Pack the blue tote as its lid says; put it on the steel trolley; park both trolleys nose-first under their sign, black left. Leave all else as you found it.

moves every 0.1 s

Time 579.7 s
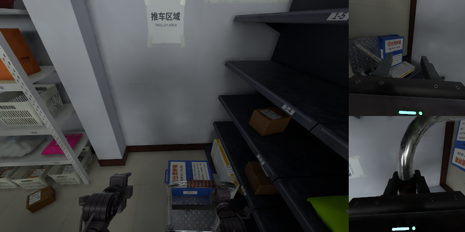C535 R551660344499518598499598482032e572629204 L455643328500571571500429571060e426629208 E500534

B539503496
B532502497
B525502498
B517501498
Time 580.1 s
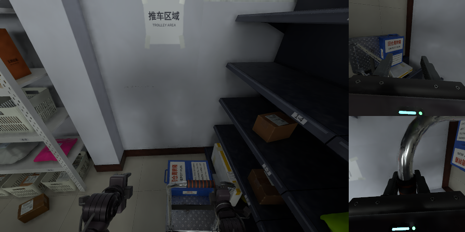C535 R551660344499518598499598482032e572629204 L455643328500571571500429571060e426628207 E500534

B509501499
hold
hold
hold
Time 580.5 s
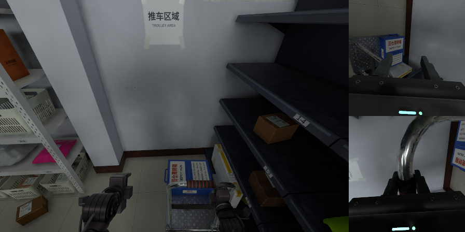C535 R551660344499517599499599483032e571629205 L455642328500570571500429570060e426628208 E500534

hold
hold
R502500510500500500500
R504500521
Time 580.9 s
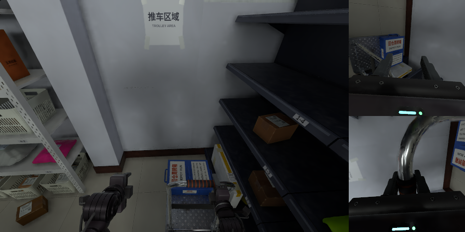C535 R551660346499518598499598482032e571630207 L455643329500570571500429570060e426629209 E500534

R506500528
R508500532
R508501535
R508501533
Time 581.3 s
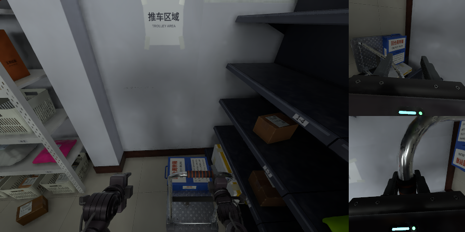C535 R552660359498517599500599483032e571633218 L455643329500570571500429570060e426629209 E500534

R508501528
R508501522
R508501519499500500500
R508501518
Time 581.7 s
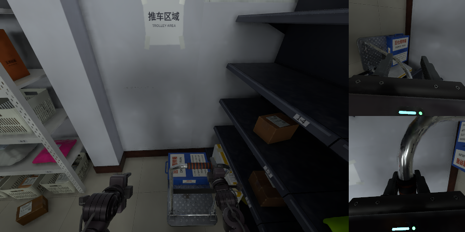C535 R553660370498516599500599484032e571634228 L455643328500570571500429570060e426629208 E500534

R508501518
R507501518499500500500 L501499499
R507501519499499500500
R506501519
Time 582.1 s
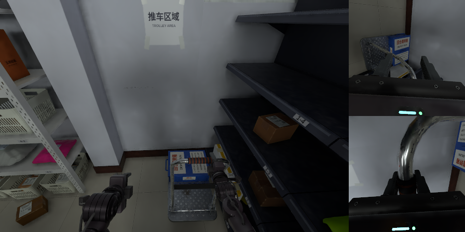C535 R555660379497516599500599484032e571634237 L455643328500570571500429570060e426629208 E500534

R506501518499499500500
R505501518
R505501517499499500500
R504501515
